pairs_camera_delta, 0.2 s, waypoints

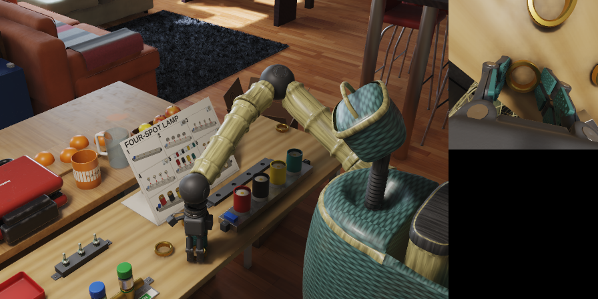R -82 303 1567, 1 84 54, 13 -54 83, 56. Base. Camera 1120, -1 -84 -54

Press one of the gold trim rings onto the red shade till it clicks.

position x=+0 y=+0 z=+0 grip=-10 | base forward=+0 left=+0 turn_left=+0.0
